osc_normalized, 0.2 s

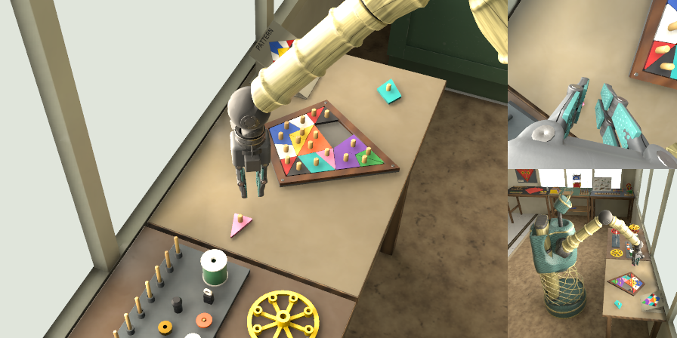R 787 -238 69, 0 -1 -100, -94 -33 0, 24. Base. Camera 523 787 1281, 16 -65 -74, -97 -23 -2

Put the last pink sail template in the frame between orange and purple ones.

[0.075, 0.180, -0.037, 0.008, 0.000, 0.036, 0.57, 0.000, 0.000, 0.000]
